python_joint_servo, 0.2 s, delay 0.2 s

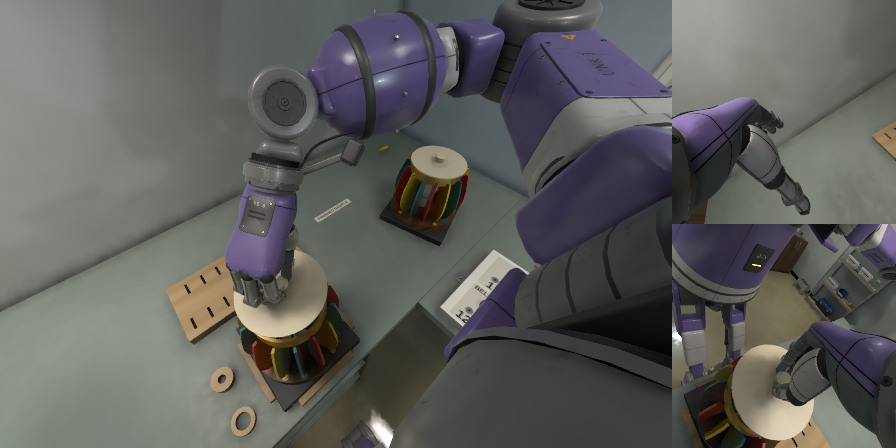R joints 117 58 -102 129 122 -62 -61, 291 -103 235, 0 0 -100, -51 86 0, 14, tips 15 32 124, 21 61 126, 4 61 125, -12 56 122. L joints 100 65 -45 119 76 -100 45, 448 271 412, 0 0 -100, -100 0 0, 96, tips 15 12 123, 21 -106 124, 4 -106 125, -13 -107 122. Torso joints 489. Base. Head -41 49. Camera 114 -50 557, 49 -42 -76, -65 -76 0
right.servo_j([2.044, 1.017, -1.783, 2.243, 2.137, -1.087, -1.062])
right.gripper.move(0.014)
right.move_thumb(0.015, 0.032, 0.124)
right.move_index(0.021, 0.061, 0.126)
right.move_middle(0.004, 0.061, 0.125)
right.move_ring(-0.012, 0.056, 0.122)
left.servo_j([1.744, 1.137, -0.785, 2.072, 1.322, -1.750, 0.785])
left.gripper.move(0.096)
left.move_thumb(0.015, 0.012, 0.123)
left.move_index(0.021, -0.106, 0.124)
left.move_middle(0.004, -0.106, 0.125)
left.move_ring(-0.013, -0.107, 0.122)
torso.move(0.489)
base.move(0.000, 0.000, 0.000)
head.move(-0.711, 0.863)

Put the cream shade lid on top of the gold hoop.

right.servo_j([2.029, 1.014, -1.787, 2.243, 2.127, -1.078, -1.069])
right.gripper.move(0.000)
right.move_thumb(0.015, 0.051, 0.118)
right.move_index(0.020, 0.049, 0.121)
right.move_middle(0.005, 0.055, 0.123)
left.servo_j([1.743, 1.138, -0.785, 2.072, 1.322, -1.749, 0.785])
